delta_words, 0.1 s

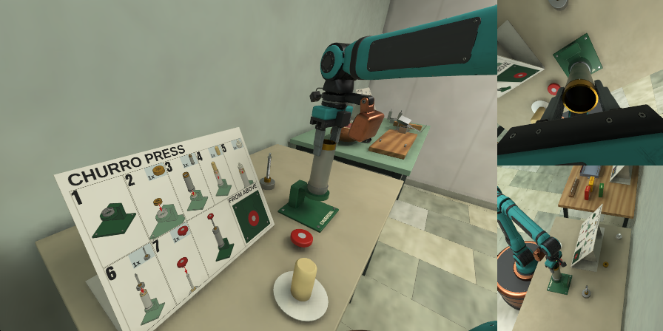R 227 216 610, 0 100 0, 83 0 56, 54. Base. Camera 435, 2 41 91, 100 -5 0

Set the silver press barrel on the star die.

R down 2 tipaway 0 open 14
